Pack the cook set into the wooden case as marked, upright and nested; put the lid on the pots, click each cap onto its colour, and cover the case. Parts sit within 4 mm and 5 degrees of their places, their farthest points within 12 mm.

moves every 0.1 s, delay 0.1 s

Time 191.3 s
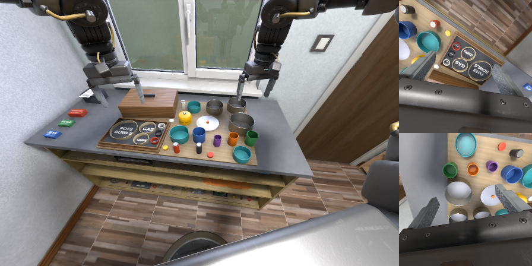C548 R556578366500600500403500477110e595501317 L438573347500600500403500477110e416499287

hold
R500498500 L500498500
R500494500e500494500 L500494500e500494500
R500488500e500488500 L500488500e500488500
R500482499e501482500 L500482499e499482500
R500478499e500479500 L500478499e500479500
R500472499e499475499 L500473500e502475499
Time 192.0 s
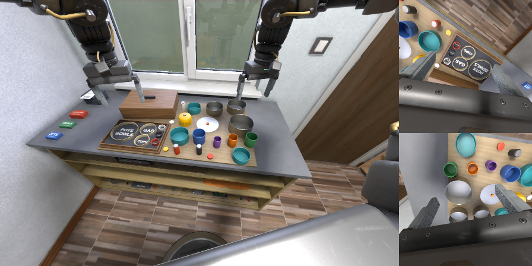C548 R556578366500600500403500477110e595501317 L438573347500600500403500477110e416499287

R500471500e498474499 L500471500e503474499
R500474500e499475499 L500474500e501476499
R500478500e500478500 L500477499e500478500
R500479500e500479500 L500479500e499479500
R500478500e500478500 L500478500e500478500
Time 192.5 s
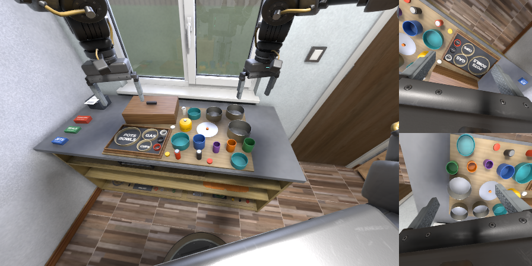C548 R556577366500600500403500477110e594500317 L438572347500600500403500477110e417499287

R500477500e500478500 L500478500e500478500
R500478500e500478500 L500478500e500478500
R500478500e500478500 L500478500e500478500
R500480500e500479501 L500479500e499478500
R500477500e500478500 L500477500e500477500
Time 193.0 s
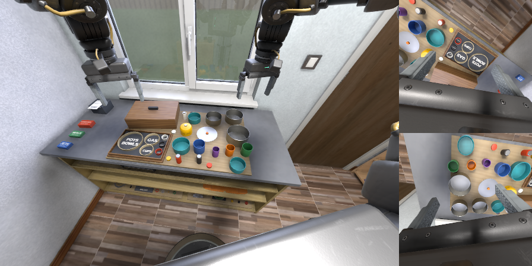C548 R556576366500600500403500477110e594500317 L438571347500600500403500477110e417498287

R500477499e500477500 L500477500e500477500
R499476499e500477500 L500477499e500477500
R500478499e500478500 L500478499e499478500
R500478500e500478500 L499478500e499478500
R500479500e500478500 L499478500e500478500
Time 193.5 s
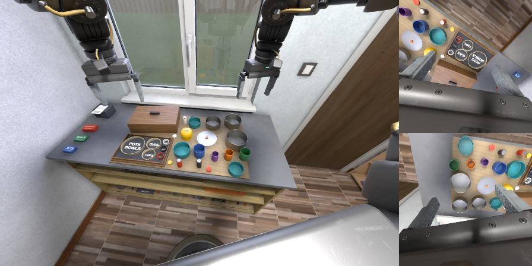C548 R556576366500600500403500477110e594500317 L439572347500600500403500477110e417498287

R500480500e500479501 L500480500e499479500
R500483500e501481502 L500483500e498481501
R500488500e502485502 L500489500e497486502
L500495500
hold
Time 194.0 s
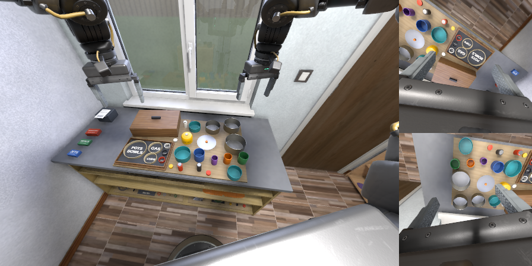C547 R556578366500600500403500477110e595501317 L438573347500600500403500477110e416499287

L500500500
hold
hold
hold
B500500503
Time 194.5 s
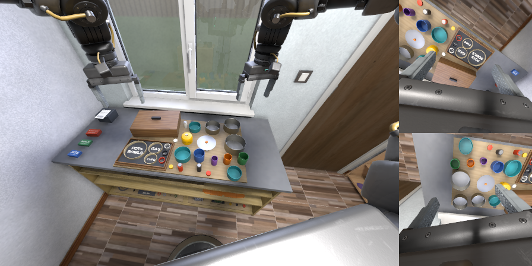C548 R556578366500600500403500477110e595501317 L438573347500600500403500477110e416499287

B500500513
B500500528
R497499500 L497500499 B500500544
B500500556
B500500565
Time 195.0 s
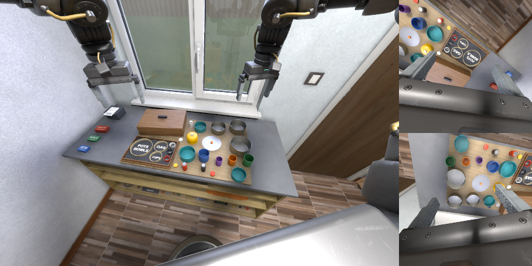C548 R556579366500600500403500477110e591501319 L438573347500600500403500477110e413499285

R497499499 B500500572
L500499499 B500500577
L500499499 B500500576
B500500572
B500500566
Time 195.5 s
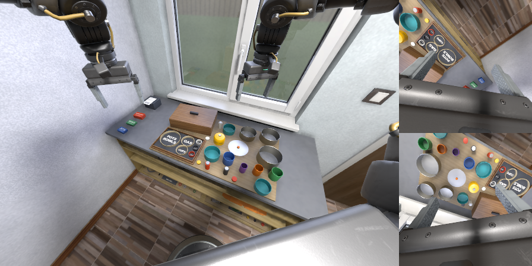C548 R556578366500600500403500477110e592501319 L438573347500600500403500477110e414499285

B500500557
B500500546
L503499500 B500500532
R503500500 B500500517
R504500500
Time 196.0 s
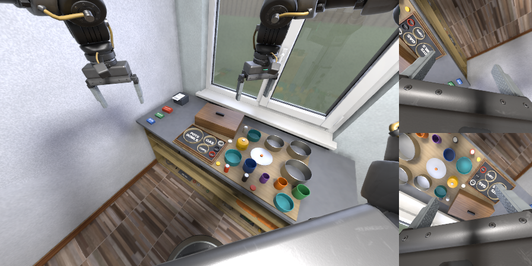C548 R556578366500600500403500477110e595501318 L438573347500600500403500477110e416499287

L503500501
hold
hold
hold
R500501500500500500482 L498500499
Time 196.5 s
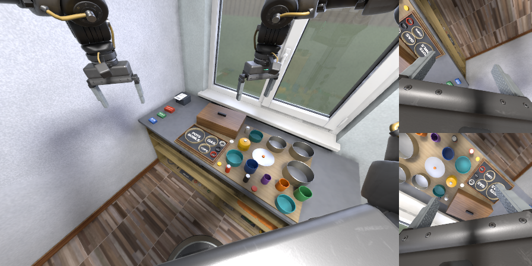C548 R556578366500600500403500477110e594501317 L438573347500600500403500477110e416499287

R507507501 L497500497
R517515503500499500500 L495500494
R530526505 L491499490
R538534506500499500500 L487499487
R543539506500499500500 L484499485
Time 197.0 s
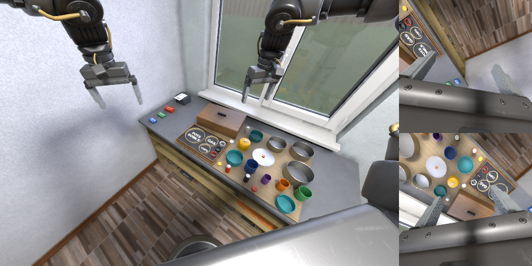C548 R564586368500600500403500476092e602507318 L436573344500600500403500477110e411499285

R543540504 L483500485
R542540502501498500500 L484500485
R543541500 L484500484
R543541498e531534498 L484500485
R543541497500499500500e532537496 L484500485
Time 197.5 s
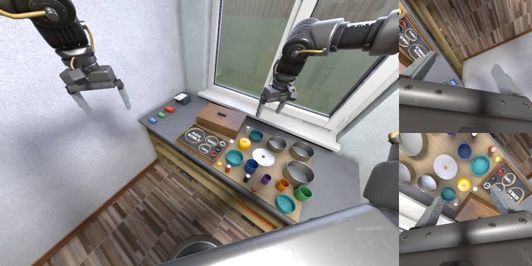C548 R586606370500600500403500474092e618521318 L428574337500600500403500477110e401498279

R542541495e531538494 L484499485
R541540494500499499500e528534491 L484499485
R541541491500499499500e527532488 L483500485
R540541489e526532486 L483500484
R539541486501499500500e525532484 L484500484e486497485
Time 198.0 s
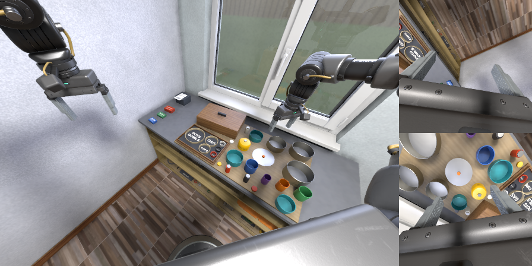C548 R605625367500600500404500472092e629535315 L420573330500600500403500477110e393498273

R538541485501498500500e524533483 L485500485e489494483
R539542483e523533481 L484500485e491492482
R538541482500499500500e520532481 L484499485e491494482
R537540480500499500500e517530481 L484499485
R536541478 L483500485
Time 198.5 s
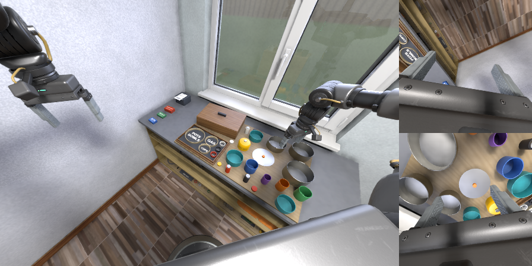C548 R624646360500600500405500470092e641552307 L412574322500600500403500477110e387496264

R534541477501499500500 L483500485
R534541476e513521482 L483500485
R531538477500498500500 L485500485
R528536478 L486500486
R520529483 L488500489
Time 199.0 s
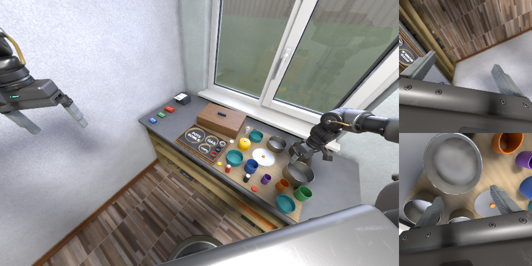C548 R642666349500600500405500468092e648563298 L404573315500600500403500477110e381496257

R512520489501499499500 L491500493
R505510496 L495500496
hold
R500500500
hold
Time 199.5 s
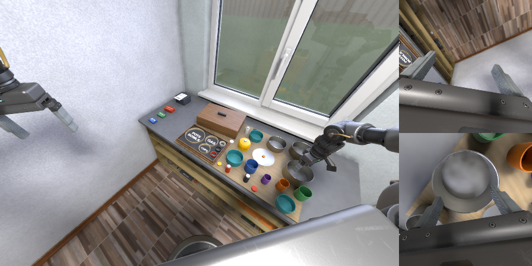C548 R648675344501600501406501467092e649566296 L401573311500600500403500477110e378497253

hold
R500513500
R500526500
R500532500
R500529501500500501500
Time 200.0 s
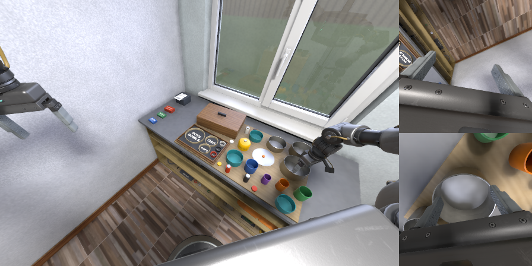C547 R648680344501600500406501467092e647569298 L401573311500600500403500477110e378497253

R501532501500500499500
R504536503
R508537508
R506509507499500500500 L509500510
hold
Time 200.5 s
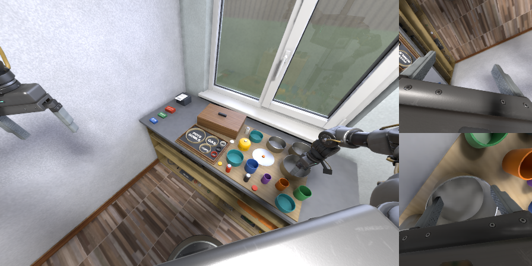C547 R648683344492600496406492466093e647572303 L401574312501600501403501477110e380497256

L504499504
hold
hold
R502507502
R503506503502501497500
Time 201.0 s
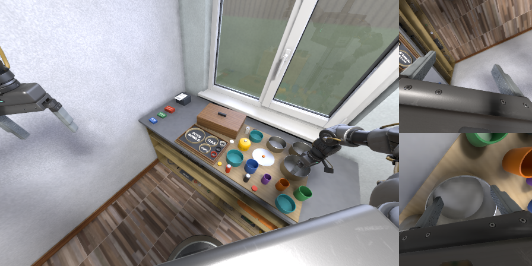C547 R647682343491599495407490466092e646571302 L401574312500600500403500477110e379497254

R503506502 L504500504
R503505501
R502504500
R502503500
hold
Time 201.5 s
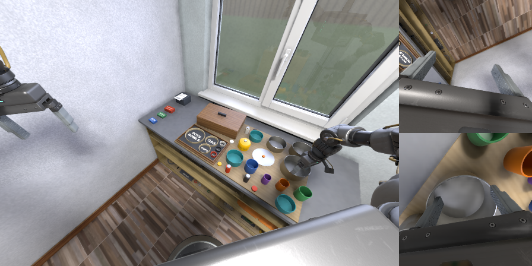C547 R647682343491600495406490466092e646571301 L401574311500600500403500477110e378497254

R502501501
hold
R500500500
hold
R501496500502500496500
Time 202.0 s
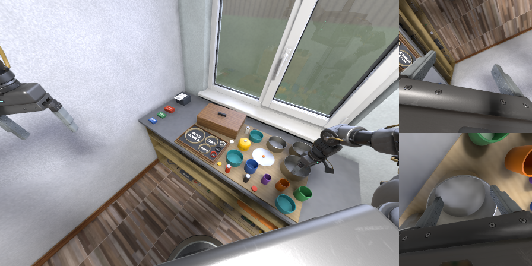C548 R647682343492600496406491466092e646570300 L401574311500600500403500477110e378497253

R502491501504500492500
R502486507505500492500
R499483516
R499488521
R498497522
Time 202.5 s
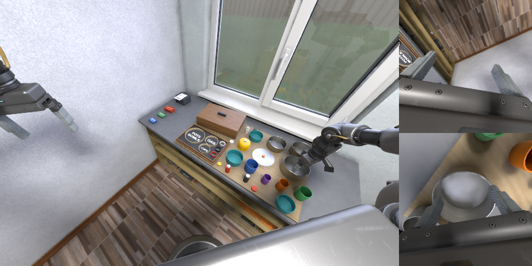C547 R647677346501600501406501466092e647568298 L401574311500600500403500477110e378497254

R499503515
L500500500
hold
hold
hold
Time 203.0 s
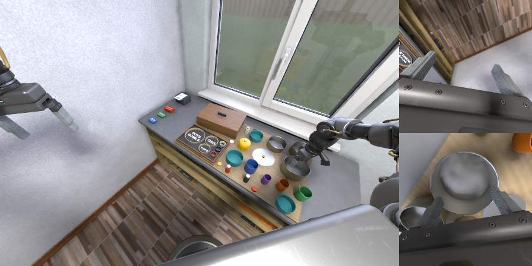C548 R647677351501600501406501466092e644568302 L401574311500600500403500477110e378497253

hold
R501511501499500500500
R502522500499500501500
R502529499
R501528499
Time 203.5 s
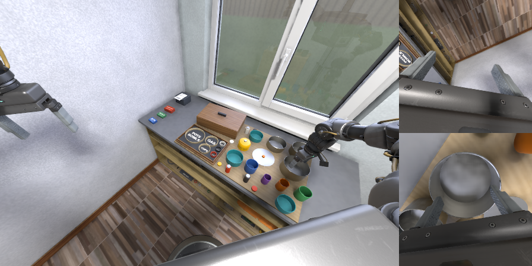C548 R647681352501600500406501466092e643571304 L401574311500600500403500477110e378497253

R500523499e490511511
R499517500e492509507
R499510501
R500507499500500500518
R500504500
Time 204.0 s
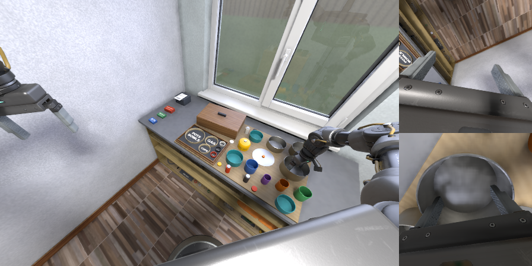C548 R648692351500600500406500466092e638578308 L401574311500600500403500477110e378497253

R500503500
hold
hold
hold
hold
hold
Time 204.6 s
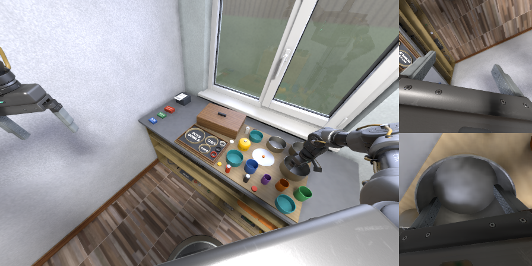C547 R648692352500600500406500466104e638578308 L401574311500600500403500477110e378497253

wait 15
R500496500
R499488500500499500500
R497474501500493500500
R492463500500488500500
R479456500500484500500
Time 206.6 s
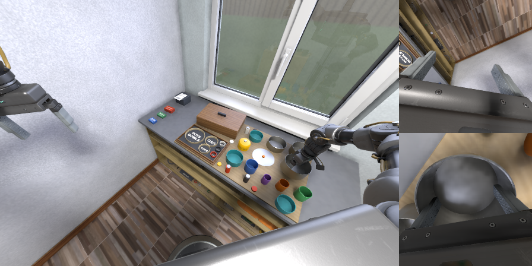C548 R647686351500600500408500461104e640575306 L401574311500600500403500477110e378497253

R465457501500484500500
R453466503500484500500
R445476504499483500500e494486509
R441487503499483500500e487489519
R439493503499484500500e483495521 L500500501
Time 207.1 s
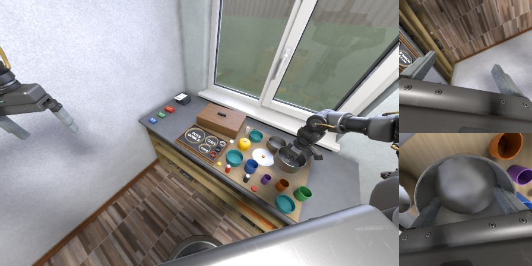C548 R626669352500600500423500436104e643564304 L401574311500600500403500477110e378497253

R439498502500484500500e480500524
R439501502500484500500e476501526
R439503503500483501500e472501528
R438504503499483501500e467502530
R437504503500483500500e463503531 L499500500
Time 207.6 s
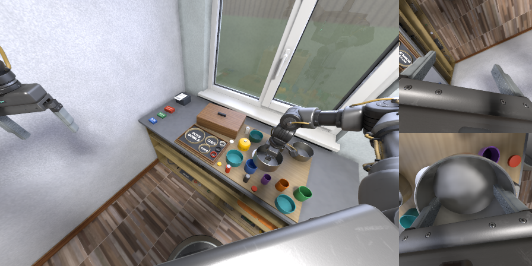C548 R593670354500600500447500415104e628564320 L401574311500600500403500477110e378498253

R438503503500484500500e459504531
R439503503500484500500
R440502504500484501500
R440504502500484500500
R440504503500484500500
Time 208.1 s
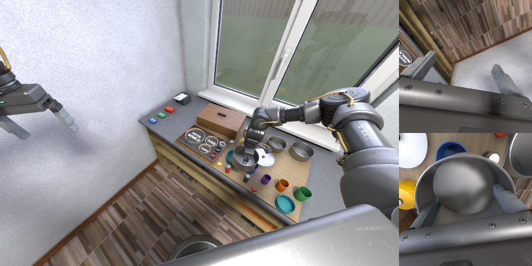C548 R565671355500600500470500405104e611566331 L401574311500600500403500477110e378497253

R438503503500483500500e447503520
R438503503500483501500e446502517
R439503503500484500500e443503514
R438504503500484500500e442506510 L500500499
R439505502500484500500e442507506
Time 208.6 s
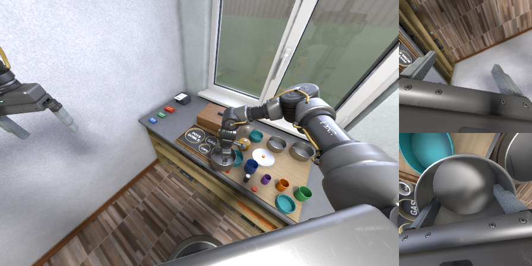C548 R535673356501600500498500400104e585568340 L401574311500600500403500477110e378497253

R439507502500483501500e440507503
R440511503500483500500
R443513503500483500500
R455516502501484500500
R472517501501485501500
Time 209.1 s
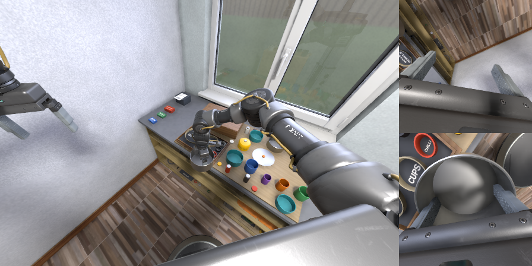C548 R505678357501600499527499404104e554572341 L401574311500600500403500477110e378497253

R487511501501490501500
hold
hold
hold
hold
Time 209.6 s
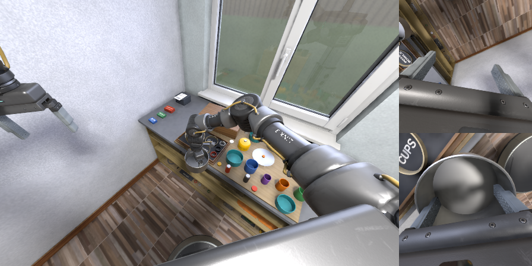C548 R499682357500600500538500408104e545576338 L401574311500600500403500477110e378497253

hold
hold
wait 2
R501500499
hold
hold
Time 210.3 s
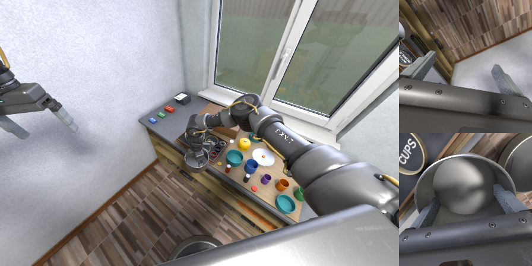C548 R500682357500600500538500407104e546576338 L401574311500600500403500477110e378497253

R500499500
hold
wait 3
B502500500
hold
hold
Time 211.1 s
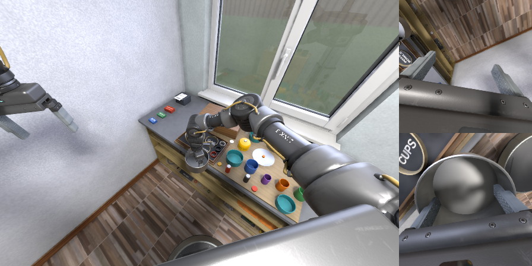C547 R500682358500600500538500407104e546576339 L401574311500600500403500477110e378497253

B501500500
hold
B502500501
B503500501
B504500501
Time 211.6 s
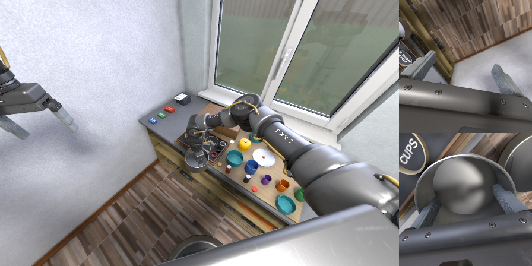C547 R500682358500600500538500407104e546576339 L401574311500600500403500477110e378497253

B504500501
B504500502
B505500502
B506500502
B507500502
